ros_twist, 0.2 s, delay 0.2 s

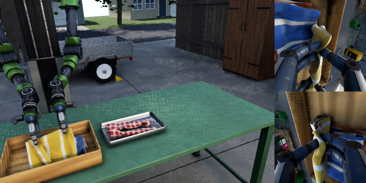R 643 -81 125, 51 0 -86, -86 0 -51, 0, tips 0 -8 142, 12 8 144, -12 8 145. L 642 46 146, 55 0 -84, 84 0 55, 0, tips 0 6 142, 12 -7 145, -12 -8 145. Base. Camera 1540 80 673, -86 33 -39, 37 93 -5

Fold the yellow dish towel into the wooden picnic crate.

right_twist: {linear: {x: 0.000, y: 0.000, z: 0.000}, angular: {x: 0.00, y: 0.00, z: 0.00}}
right_gripper: {position: 0.000}
right_thumb: {thumb_x: 0.000, thumb_y: 0.000, thumb_z: 0.000}
right_index: {index_x: 0.000, index_y: 0.000, index_z: 0.000}
right_middle: {middle_x: 0.000, middle_y: 0.000, middle_z: 0.000}
left_twist: {linear: {x: 0.001, y: 0.003, z: 0.001}, angular: {x: 0.00, y: 0.00, z: 0.00}}
left_gripper: {position: 0.000}
left_thumb: {thumb_x: 0.000, thumb_y: 0.000, thumb_z: 0.000}
left_index: {index_x: 0.000, index_y: 0.000, index_z: 0.000}
left_middle: {middle_x: 0.000, middle_y: 0.000, middle_z: 0.000}
cmd_vel: {linear: {x: 0.000, y: 0.000}, angular: {z: 0.00}}
